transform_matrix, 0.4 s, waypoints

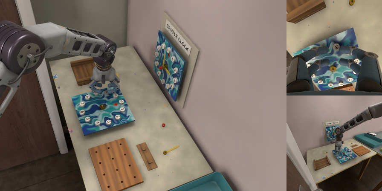R 860 386 868, 2 8 -100, 93 -37 -1, 24, tips 18 -20 131, 18 20 130, -18 20 130, -18 -20 130. Base. Camera 630 -412 1723, 32 60 -73, 91 -40 7
matrix: 0.368 0.930 0.018 0.860 0.926 -0.368 0.083 0.386 0.084 -0.013 -0.996 0.868; gripper: 0.024; thumb: 0.018 -0.020 0.131; index: 0.018 0.020 0.130; middle: -0.018 0.020 0.130; ring: -0.018 -0.020 0.130
base: 0.000 0.000 0.000

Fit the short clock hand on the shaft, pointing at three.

matrix: -0.258 0.966 0.027 0.879 0.960 0.253 0.123 0.409 0.112 0.058 -0.992 0.867; thumb: 0.018 -0.020 0.130; middle: -0.018 0.020 0.131; ring: -0.018 -0.020 0.131
